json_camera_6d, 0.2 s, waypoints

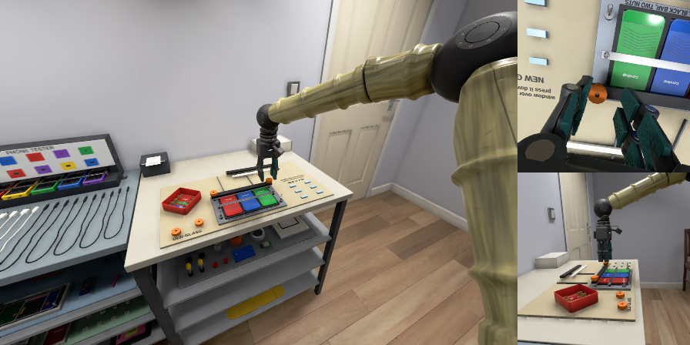R 35 6 776, 0 86 50, -97 13 -22, 40. Camera 474, 0 -87 -50
{"arm": {"position": [0.035, 0.006, 0.776], "rotation": [0.258, 0.485, -0.835, -0.966, 0.127, -0.224], "gripper": 0.040}}

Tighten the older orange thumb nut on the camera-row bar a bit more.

{"arm": {"position": [0.044, 0.016, 0.787], "rotation": [0.307, 0.478, -0.823, -0.952, 0.151, -0.267], "gripper": 0.040}}
